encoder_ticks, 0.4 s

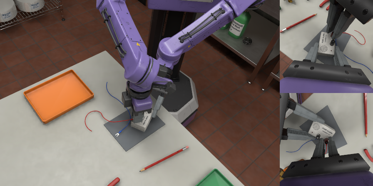R joints 107 20 55 51 94 94 -113, 658 -197 57, 0 1 -100, 96 29 0, 16. L joints 111 -16 48 71 51 40 84, 617 -165 30, 72 -33 -61, -42 -91 0, 49. Torso joints 649. Camera 1131 -243 758, -63 6 -78, 1 100 7
3261,2276,2679,2627,3113,3120,768,16,3307,1864,2593,2854,2633,2501,3001,49,649

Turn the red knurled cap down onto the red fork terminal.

3260,2274,2679,2623,3112,3121,732,0,3305,1864,2593,2852,2634,2499,3000,35,649
